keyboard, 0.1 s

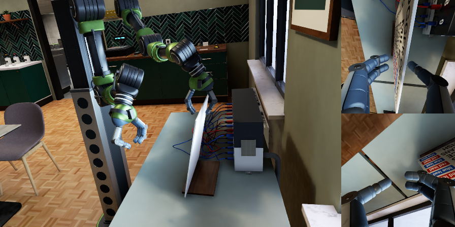R -171 395 750, 13 99 -8, 64 -2 77, 25, tips 0 -22 129, 12 21 130, -12 21 130. L 76 358 921, -10 99 2, 96 10 -27, 40, tips 0 29 145, 12 -27 146, -12 -28 146. Base. Camera 679, -4 36 93, 99 11 0

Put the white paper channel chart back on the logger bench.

L> r13
